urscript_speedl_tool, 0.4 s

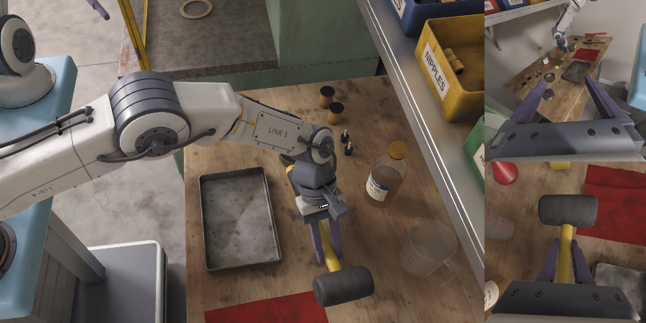R 124 771 311, 17 87 -46, -96 5 -26, 23. L -288 513 784, 63 35 -70, -76 7 -65, 80. Camera 850, -5 82 57, 100 6 0

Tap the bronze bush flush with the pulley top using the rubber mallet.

speedl(in_tool([-0.056, 0.092, -0.193, 0.00, 0.27, -1.60]), a=5) # right
rq_move(251) # right
speedl(in_tool([0.000, 0.000, 0.000, 0.00, 0.00, 0.00]), a=5) # left
rq_move(0) # left
